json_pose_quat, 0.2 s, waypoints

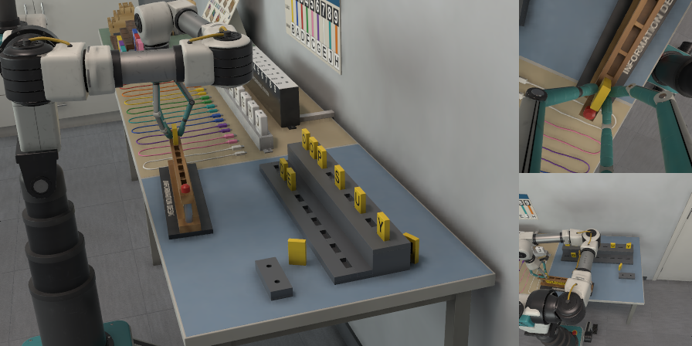R 330 99 131, 5 -3 -100, -99 10 -5, 11, tips 0 -19 199, 8 5 198, -6 6 198. Base. Camera 141 -1666 813, 21 89 -42, 97 -25 -6
{"arm": {"position": [0.330, 0.099, 0.131], "rotation": [0.007, -0.670, 0.741, -0.029], "gripper": 0.011, "thumb": [0.000, -0.019, 0.199], "index": [0.008, 0.005, 0.198], "middle": [-0.006, 0.006, 0.198]}, "base": [0.000, 0.000, 0.000]}

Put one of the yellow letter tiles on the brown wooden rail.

{"arm": {"position": [0.330, 0.098, 0.133], "gripper": 0.028, "thumb": [0.000, -0.027, 0.199], "index": [0.018, 0.010, 0.199], "middle": [-0.017, 0.011, 0.199]}}
